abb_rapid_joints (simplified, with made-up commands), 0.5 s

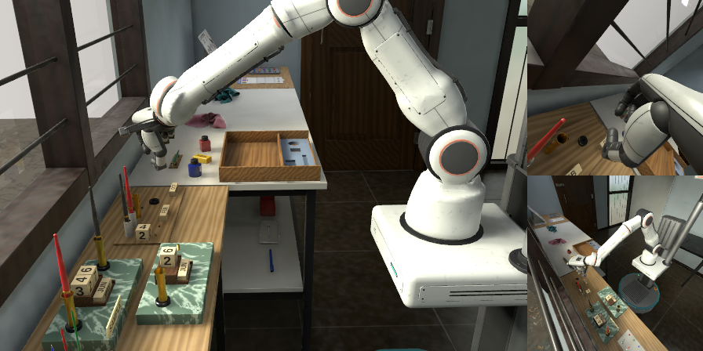R joints 9 30 95 119 -53 -65, 727 -276 145, 7 -34 -94, 50 -80 33, 15, tips 25 41 154, 25 93 156, 9 62 105, -14 57 94, -30 55 85. Torso joints 478. Base. Camera 458 903 592, -2 -92 -39, -100 2 -1
MoveAbsJ [9.3,30.4,94.7,118.7,-52.8,-65.5], v10, fine, tool0;
g_MoveTo 15.5;
Set_thumb [24.6,40.5,154.4];
Set_index [24.6,92.7,156.1];
Set_middle [8.9,61.8,105.2];
Set_ring [-13.9,57.3,93.5];
Set_little [-30.4,55.5,84.6];
Set_torso [478.3];
Set_base [0.0,0.0,0.0];

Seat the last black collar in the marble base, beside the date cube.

MoveAbsJ [14.3,40.7,81.9,141.8,-53.2,-73.6], v200, fine, tool0;
g_MoveTo 15.6;
Set_thumb [24.6,40.0,154.5];
Set_index [24.6,93.0,156.1];
Set_middle [8.8,61.9,105.6];
Set_ring [-13.9,57.6,93.6];
Set_little [-29.9,54.8,84.3];
